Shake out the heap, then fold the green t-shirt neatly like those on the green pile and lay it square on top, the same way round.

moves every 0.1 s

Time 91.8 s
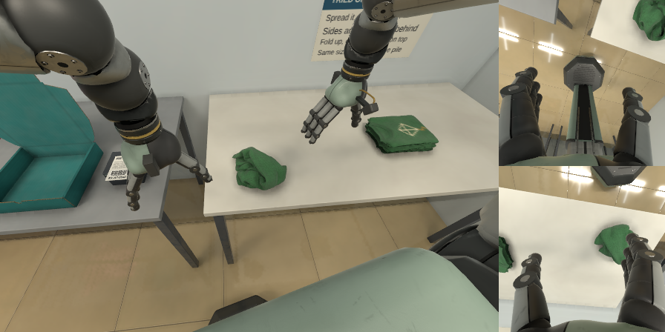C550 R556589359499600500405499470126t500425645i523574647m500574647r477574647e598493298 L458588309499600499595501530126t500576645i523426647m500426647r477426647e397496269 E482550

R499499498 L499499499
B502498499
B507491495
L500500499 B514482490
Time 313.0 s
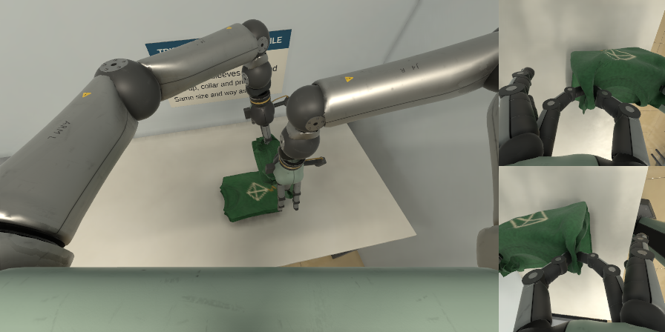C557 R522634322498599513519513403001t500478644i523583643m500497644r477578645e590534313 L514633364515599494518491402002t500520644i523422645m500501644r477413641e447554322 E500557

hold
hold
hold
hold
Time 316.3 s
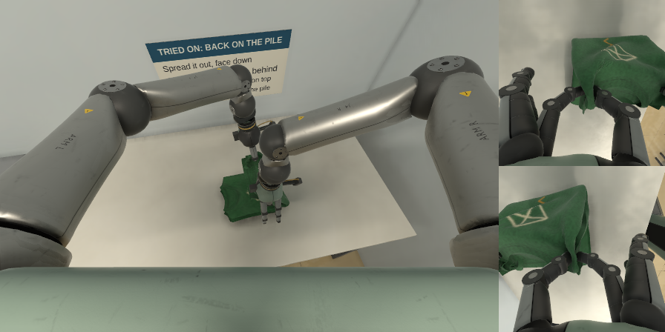C557 R512657320498599513519513403001t500478644i523583643m500497644r477578645e577552319 L504657362515599494518491402002t500520644i523422645m500501644r477413641e439563321 E500557

R487506496 L487506495
R488506496 L488507496
R489507496 L488507496
R489507496 L488507496
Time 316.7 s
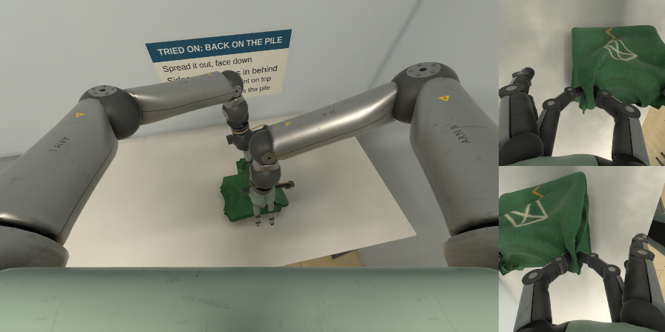C557 R506661319498599513519513403001t500478644i523583643m500497644r477578645e572555320 L498661361515599494518491402002t500520644i523422645m500501644r477413641e434565321 E500557

R489508496 L489507496
R490508497 L489507497
R491506497 L491506497
R494504498 L494505497
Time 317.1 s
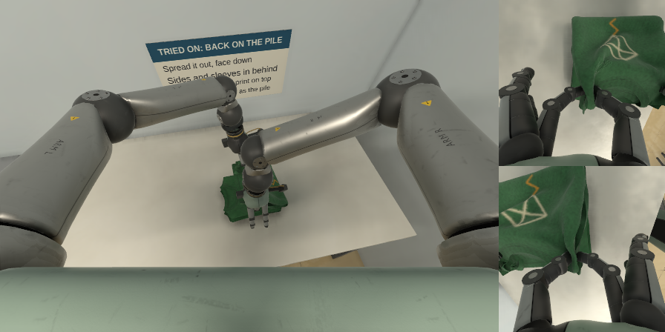C557 R502664318498599513519513403001t500478644i523583643m500497644r477578645e567558320 L494664360515599494518491402002t500520644i523422645m500501644r477413641e430567320 E500557

R497502498 L497502498
hold
hold
hold
hold
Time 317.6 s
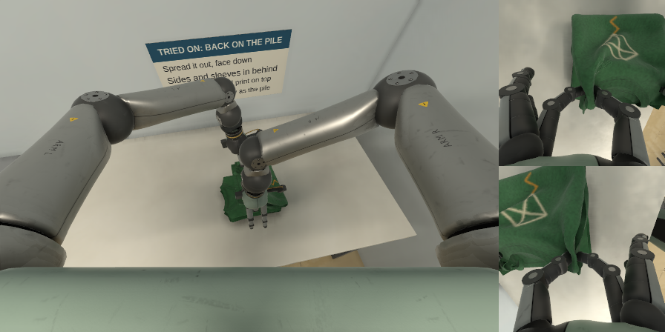C557 R501665318498599513519513403001t500478644i523583643m500497644r477578645e566559320 L494665360515599494518491402002t500520644i523422645m500501644r477413641e429568320 E500557

hold
R501499499
L501499499
hold
hold
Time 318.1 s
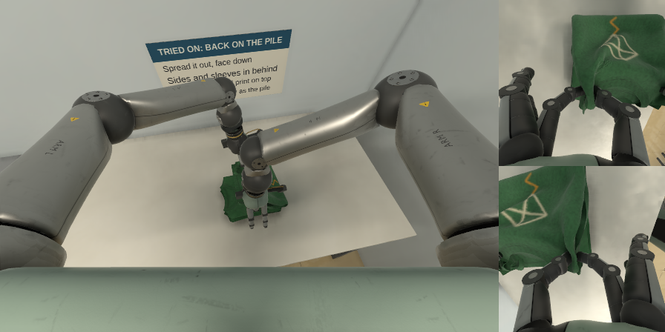C557 R501665318498599513519513403001t500478644i523583643m500497644r477578645e566558320 L494665360515599494518491402002t500520644i523422645m500501644r477413641e429568320 E500557

hold
R498501498 L497501499
R495504498 L495503498
R493507497 L492507497
R491509497 L490509497
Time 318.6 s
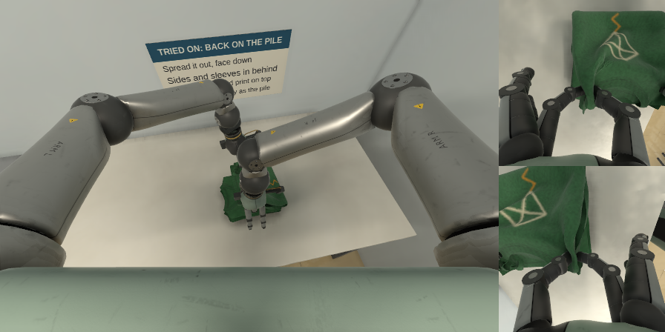C557 R500667318498599513519513403001t500478644i523583643m500497644r477578645e564560320 L492666360515599494518491402002t500520644i523422645m500501644r477413641e428569320 E500557

R490510497e488505500 L490510497
R490510496 L491510497
R491510496 L491511497
R492511497499501500500 L491511497
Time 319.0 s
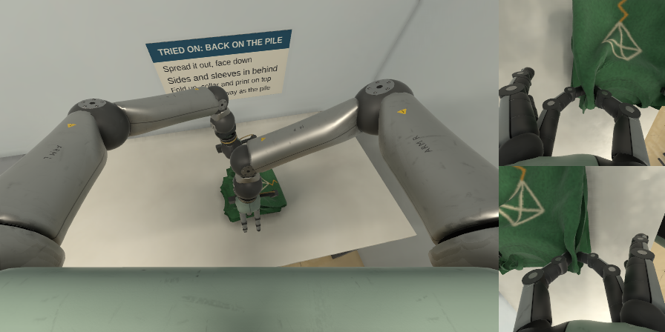C557 R495671317498599513519513403001t500478644i523583643m500497644r477578645e559563320 L488671359515599494518491402002t500520644i523422645m500501644r477413641e426571318 E500557

R492511497 L492511497
R492511497 L493511497e500504499
R493512498 L492511497e499503499
R493511497 L492511497
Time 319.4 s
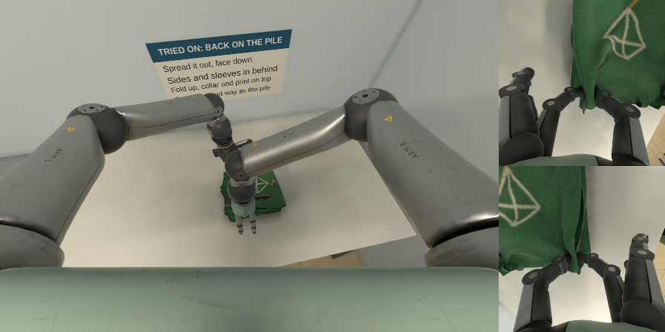C557 R492676316498599512519512402001t500478644i523583643m500497644r477578645e555567319 L485676358515599494518491402002t500520644i523422645m500501644r477413641e424573318 E500557

R493512497 L493512497
R494512498 L494512498
R495513498 L494512498
R496513497 L495512498
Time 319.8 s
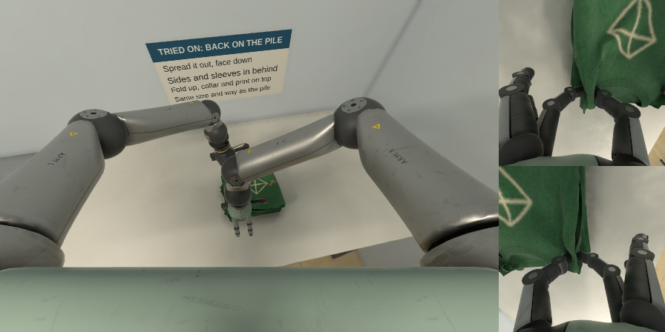C557 R489682316498599512519512402001t500478644i523583643m500497644r477578645e552571318 L482682358515599494518491402002t500520644i523422645m500501644r477413641e423576317 E500557

R497510498 L497510498
R498507498 L498507498
R499503498
hold
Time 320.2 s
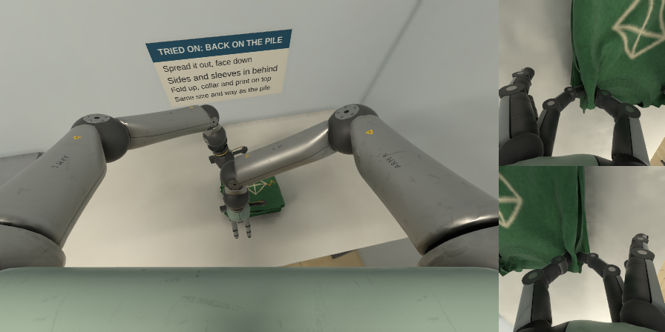C557 R488686315498599512519512402001t500478644i523583643m500497644r477578645e550574317 L480686358515599494518491402002t500520644i523422645m500501644r477413641e423578316 E500557

L501499499
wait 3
R500500499 L500500499
R499501499 L500502498
R498503498501500501500 L499503498
